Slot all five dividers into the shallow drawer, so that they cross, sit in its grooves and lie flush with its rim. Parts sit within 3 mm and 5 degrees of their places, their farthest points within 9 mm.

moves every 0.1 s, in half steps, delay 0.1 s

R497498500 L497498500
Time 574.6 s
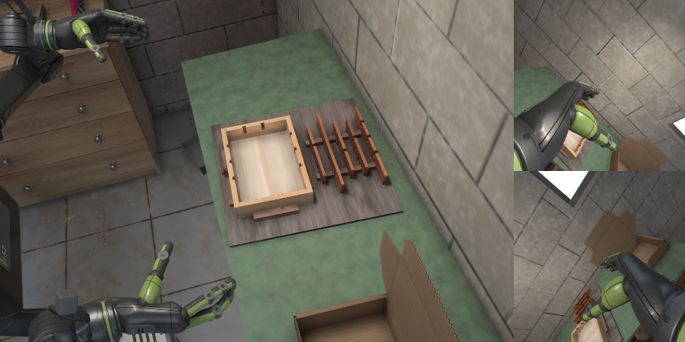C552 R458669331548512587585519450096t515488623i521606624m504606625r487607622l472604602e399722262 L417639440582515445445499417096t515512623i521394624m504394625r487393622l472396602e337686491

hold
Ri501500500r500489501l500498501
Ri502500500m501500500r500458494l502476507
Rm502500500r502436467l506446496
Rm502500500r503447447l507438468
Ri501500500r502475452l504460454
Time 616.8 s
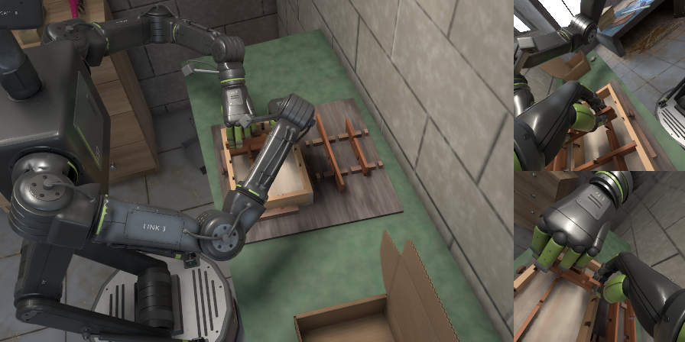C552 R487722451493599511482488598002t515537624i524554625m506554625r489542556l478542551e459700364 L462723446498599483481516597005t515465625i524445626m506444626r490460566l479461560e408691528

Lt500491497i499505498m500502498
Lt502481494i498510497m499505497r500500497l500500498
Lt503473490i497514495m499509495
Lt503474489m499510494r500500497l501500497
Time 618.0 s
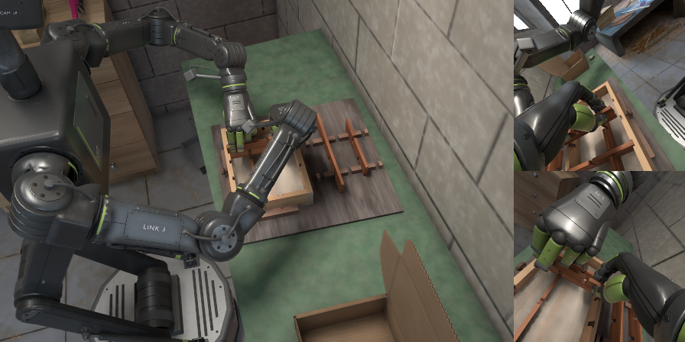C552 R488728451491599511482488598002t515537624i525554626m506554625r490543556l478542551e458701364 L462728445496598483481516597002t515463624i524446626m506446625r490460558l479460553e408693527

R497524497 L497524497t503475490r500499498l500499498
R497522497 L497522497
R499520499 L497518497
R499516499 L499516499r500498499
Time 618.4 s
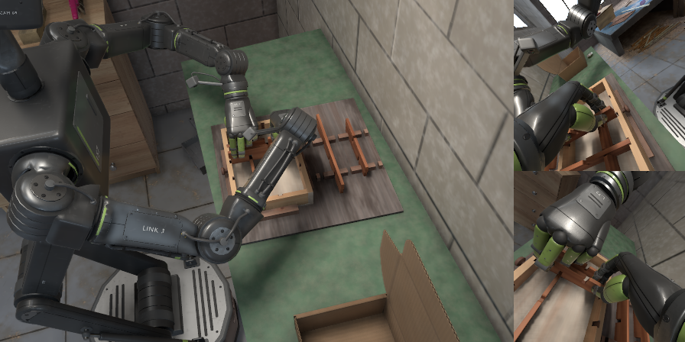C552 R487733451491599511481488598002t515537624i524554625m506554625r490543556l478542551e456704364 L462733445497598483481516597002t515463625i524446626m506446625r490458556l478459551e407695527

R500512497 L499510499
hold
L499502496
hold
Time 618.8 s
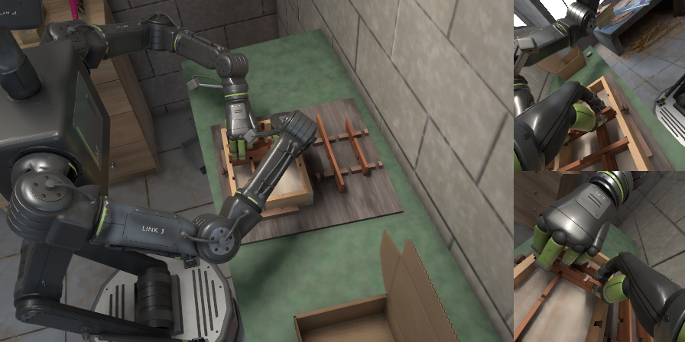C552 R487735451491599510482488598002t515537624i524554625m506554625r490543556l478542551e456704365 L462735446496598483481516597002t515463625i524446626m506446625r490457556l478459551e407696526

hold
Rt503526489i496486494 L499498499t504473488i496516493
R497502497503500500500t503527488i496485493m500487493 L499502499503500500500t504471487i496517492m499511494
R497506497507500502500t503528488 L499506499506500500500
R499508499 L500508497506500500500m499512494
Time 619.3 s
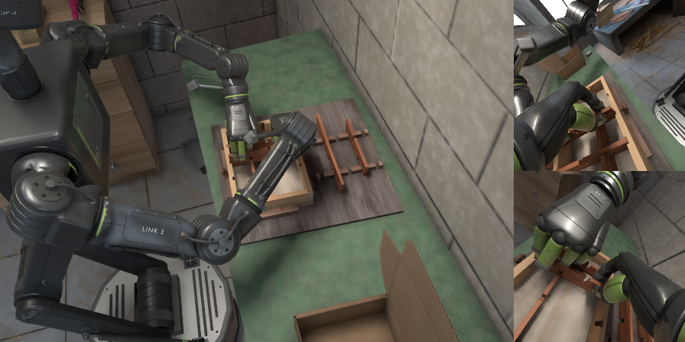C552 R487735451491599512482487597002t515537624i524554625m508554625r490543556l478542551e456705364 L462735445496599484481515597002t514463624i521446626m506446625r490457556l478459551e407696526

R496510498m496488495 L500510497
R496512498 L499512499
R496514498 L500512500
R496516498i495485493m498487493 L500516500
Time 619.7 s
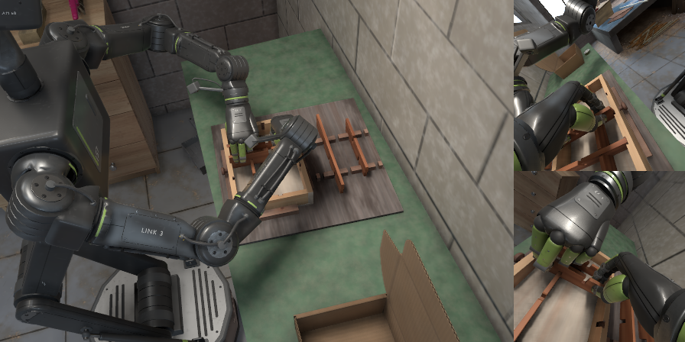C552 R488737451491599514482485597002t515537624i525553625m506554626r490543556l478542551e455706364 L462737445496599486481513597001t514463624i521446626m505446625r490457556l478459551e407696526

R497518500 L499520501
R499520499 L499524501
R499522499 L499526499
R499514499 L499516499
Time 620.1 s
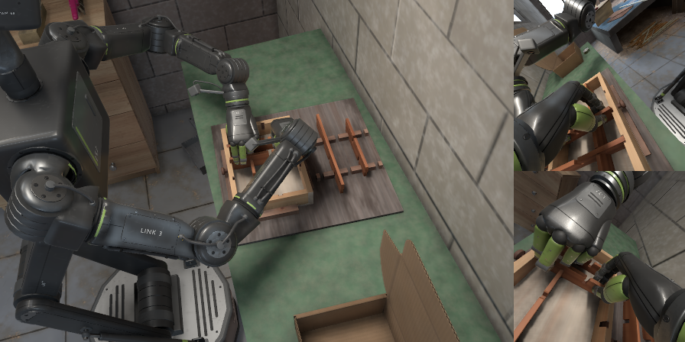C552 R487740451490599513482485597002t514537624i522554625m504554626r490543556l478542551e454707364 L462740446496599486481513597002t514463625i521446626m505446625r490457556l478459551e407697525

R497512497 L497512497
R497512497 L497512497
R499510499t505528487m501486492 L497514497
R499512499 L499516499
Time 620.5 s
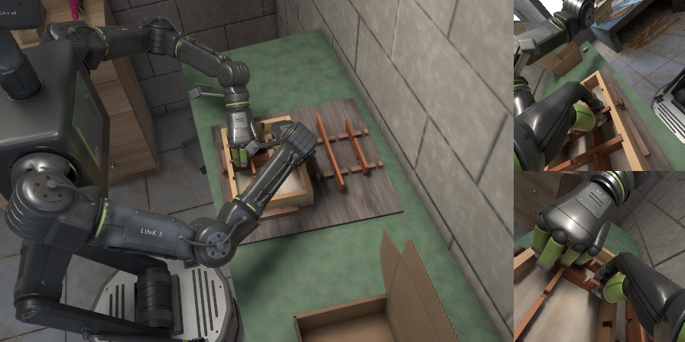C552 R487742452491599513482485597002t514537624i522554625m504554626r490543556l478542551e454708364 L462742445496599486481513597002t514463625i521446626m505446625r490457556l478459551e407698525

R499514499500500500500 L499514499
R497514497m497489494 L499514499
hold
hold
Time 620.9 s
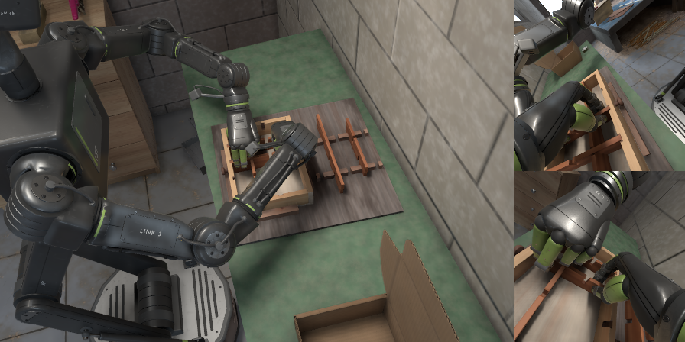C552 R488742452491599514482485597002t515537624i522553625m509554625r490543556l478542551e454708365 L462742445496599486481513597001t514463625i521446626m505446625r490457556l478459551e406698525

R496510498t501514495i499493497m498494497 L499508499t502485495i500509497m500506497
R496506498t500499500i500499500m500499500 L499504499t500501500i500501500m500501500
R497504497t500498500i500502500m501502500 L499500499t500502500i499498500m500498500
R497500497t500496500i500504500m501504500 L499496499t500504500i499496500m500496500
R497494497t500491500i500511500m501513499r500499502l500499501 L499492499t500509500i500488500m500489500r500501502l500501501
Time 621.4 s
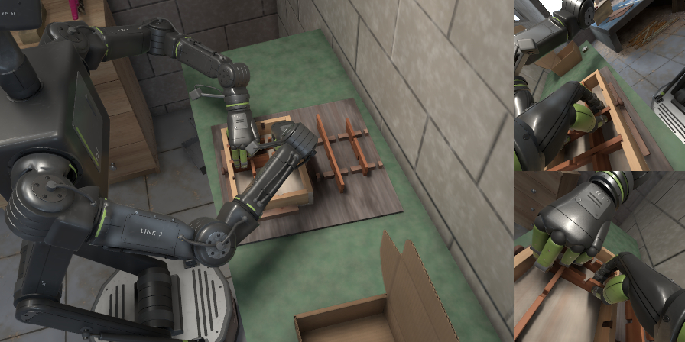C552 R488742452491599514482485597005t515535624i523555625m509555625r490543556l478542551e454708365 L462742445496599486481513597005t514465625i521445626m505445625r490457556l478459551e407698525

R496486498t500488500i500514500m499515499r500500504l501497503 L499486499t501511499i501486499m500486500r500504503l501503503
R497466497t500493500i501510500m499510500r500499504l500499504e510484494 L496466498t501507499i502490499m500491500r500501505l501502505
R498448489t500498500i501504500m498503501r501497504l500499503 L497450505499496499500t501502500i502496500r500501504
R502446460m498499501r500498504l500501504 L501452537499484499500i502500500m501500500r499499505
